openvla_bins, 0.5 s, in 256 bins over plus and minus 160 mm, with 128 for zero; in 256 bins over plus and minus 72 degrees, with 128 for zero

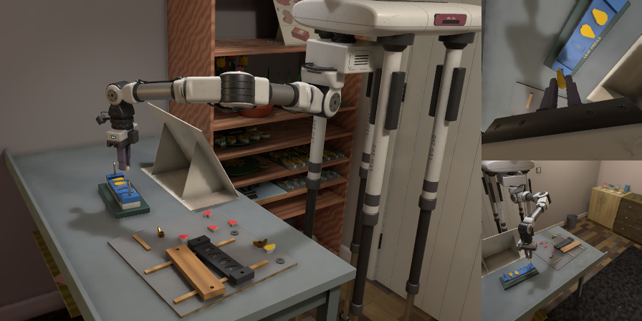R -357 14 1406, -3 94 35, 26 -33 91, 16. Base. Camera 677, 3 -94 -35

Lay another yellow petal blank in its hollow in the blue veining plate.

117 134 167 129 94 115 32 128 128 128
